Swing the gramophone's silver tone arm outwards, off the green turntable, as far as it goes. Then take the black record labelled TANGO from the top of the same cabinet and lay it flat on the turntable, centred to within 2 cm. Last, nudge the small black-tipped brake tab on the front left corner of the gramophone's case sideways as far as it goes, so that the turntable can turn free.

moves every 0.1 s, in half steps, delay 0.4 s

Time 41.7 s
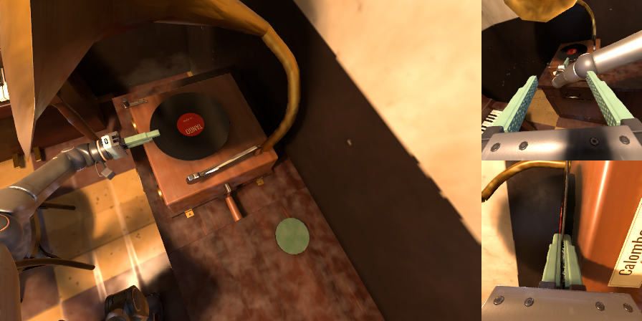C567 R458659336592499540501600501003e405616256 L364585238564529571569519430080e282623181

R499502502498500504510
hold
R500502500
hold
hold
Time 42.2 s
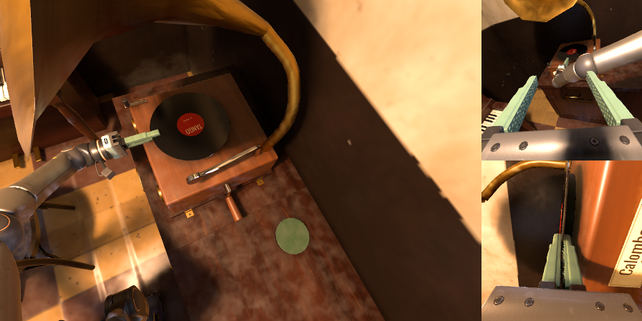C567 R458659337592499540501600501003e405616256 L364585238564529571569519430080e282623181

R496500498
R489500495
R478498491
R469498485
R462498482
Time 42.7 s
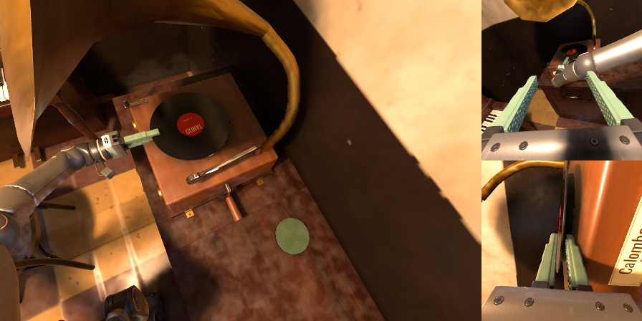C567 R458659337592501540499600500013e404615256 L364585238564529571569519430080e282623181

R457494484
R453484498497492503500
R451472519492484510500
R453460545487476516500
R455452572482466523500
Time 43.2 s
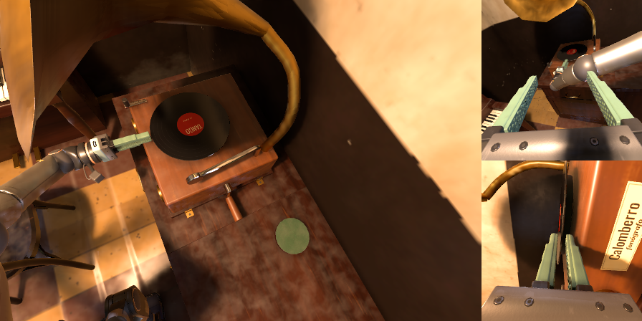C567 R450659333592501540499600500013e401614254 L364585238564529571569519430080e282623181

R454456589478460526500
R451466597476458527500
R450484598476458527500
R451500597478460527500
R458516580484466524500e550502536
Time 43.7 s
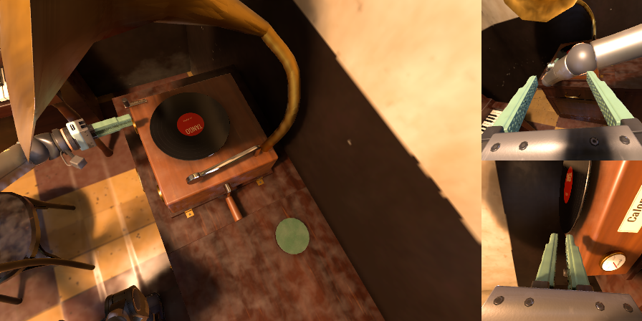C567 R437649345579519558487598487013e393600251 L364585238564529571569519430080e282623181

R470530557489476517500e540528528
R483546530492486508500
R495554511497494503500
R500544500
R501530498
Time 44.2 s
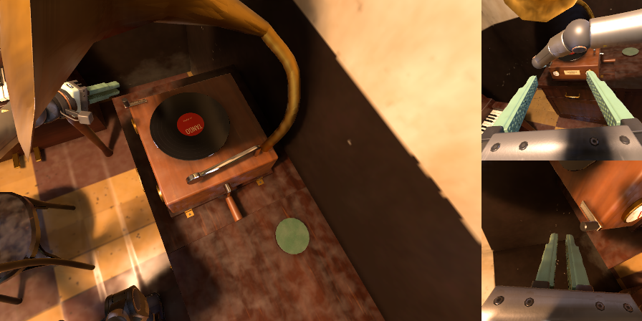C567 R426648368549547574474588461013e404589259 L364585238564529571569519430080e281623181

R500516500
hold
hold
R503500497500500500487
R508500497
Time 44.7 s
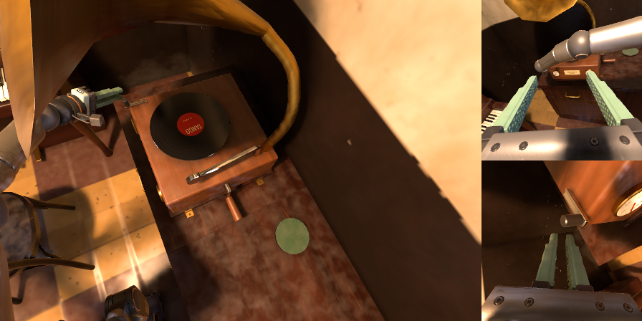C567 R424659371545550575474587458013e409599262 L364585238564529571569519430080e282623181

R511500494
R515500491
R515498489503500499500
R518498488
R519500486
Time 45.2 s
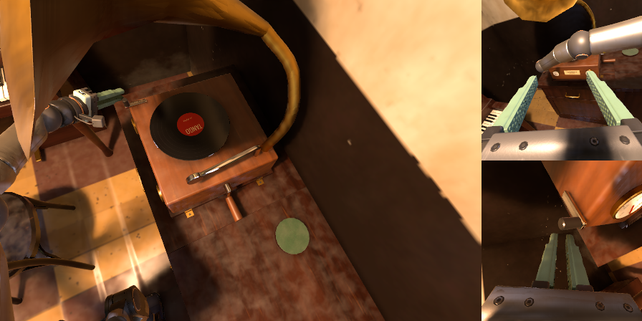C567 R426659371544549575474587458013e409599262 L364585238564529571569519430080e282623181

R522500483
R532500475
R543500466
R549500466
R551500471
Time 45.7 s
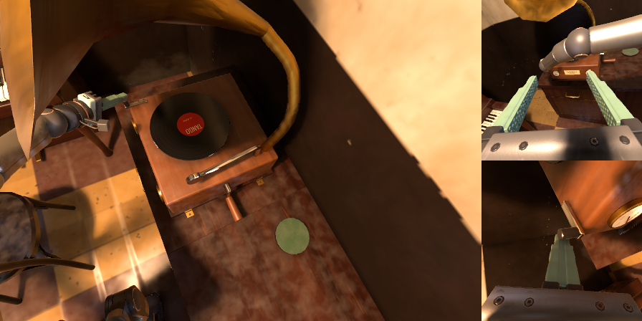C567 R428659368543548576475588459000e405595260 L363585239564529571569519430080e282623181

R554500475
R557500478
R552500485
R548500490
hold
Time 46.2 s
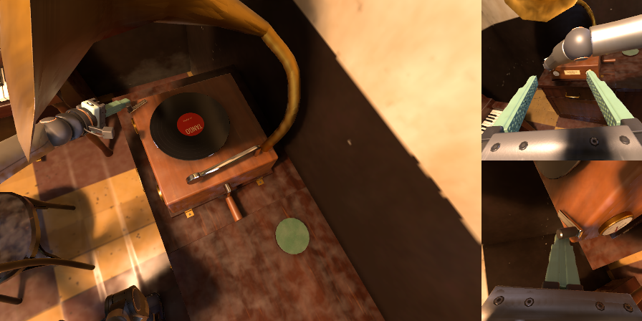C567 R431659363541549577475587458000e399592256 L363585239564529571569519430080e282623181

hold
hold
R539500495
R542500494
R544500493
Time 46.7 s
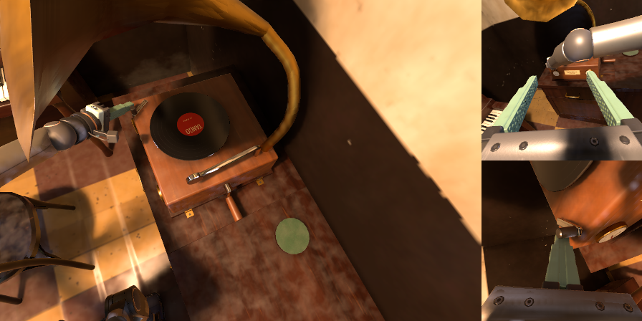C567 R434659360541549577475587458000e397592254 L363585238564529571569519430080e282623181

R547500491
R550500489
R503500499500500500500
hold
hold
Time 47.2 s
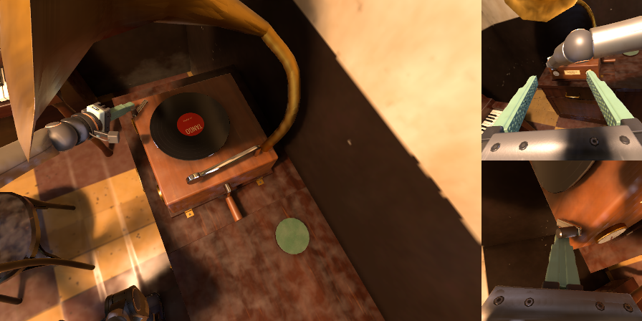C567 R435659360541549577475587458000e396592254 L363585239564529571569519430080e282623181

hold
R505500498
hold
R504500500500502500540
R500492500501502498540
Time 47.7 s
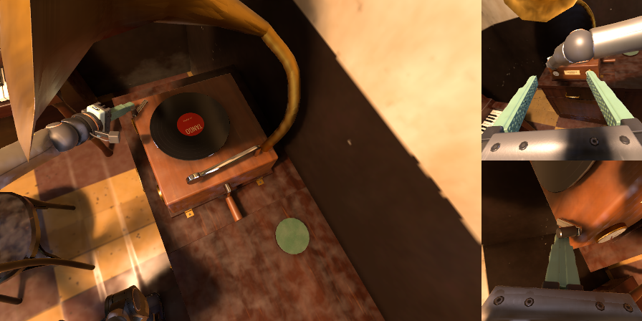C567 R435659360540549577475587458000e396592254 L363585239564529571569519430080e282623181

R494482504499504497540
R474462511500500496540
R452446517502492496540
R435438520503484497540
R431436521503478497540
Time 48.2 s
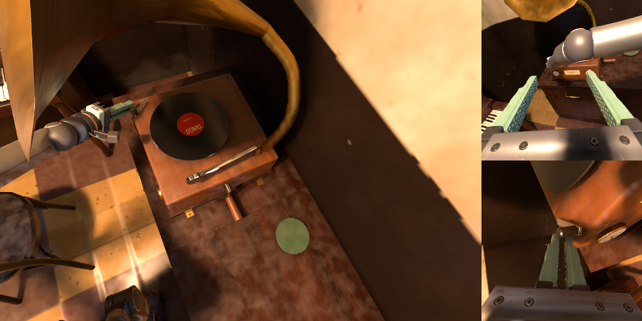C567 R435658360541549577475587458012e396592254 L364585239564529571569519430080e281623181

R440446518503480497536
R458462513503486499500
R478482506502492501500
R492492503
hold
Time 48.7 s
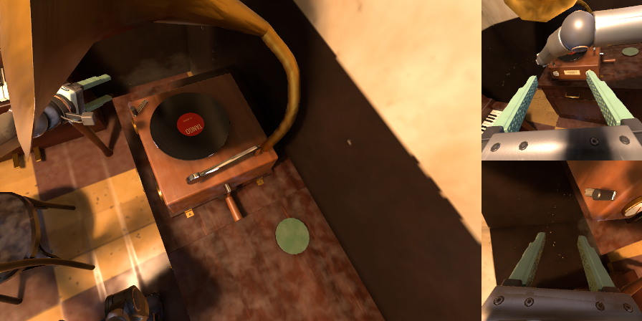C567 R420643365534546582483589457057e396582253 L364585238564529571569519430080e282623181

R500500500
hold
hold
hold
hold
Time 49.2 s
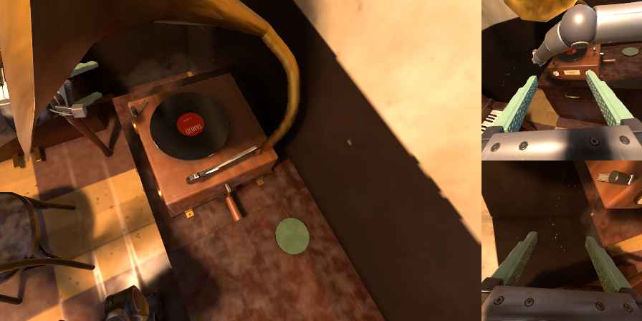C567 R416639366529545584485589458080e396580252 L364585238564529571569519430080e282623181

hold
hold
hold
hold
hold
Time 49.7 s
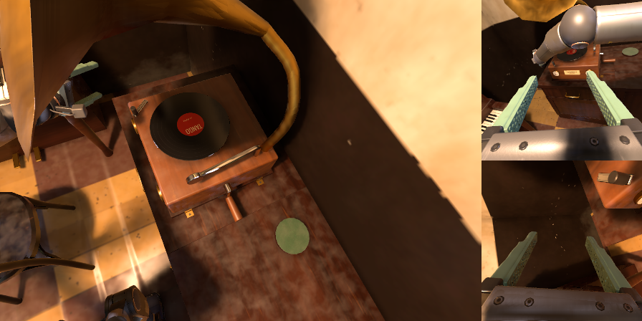C567 R416639366529545584485589458080e396580252 L364585238564529571569519430080e282623181

hold
hold
hold
hold
hold
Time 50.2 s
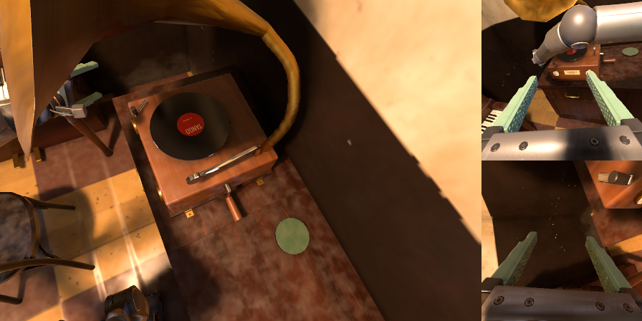C567 R416639366529545584485589458080e396580252 L364585238564529571569519430080e282623181

done
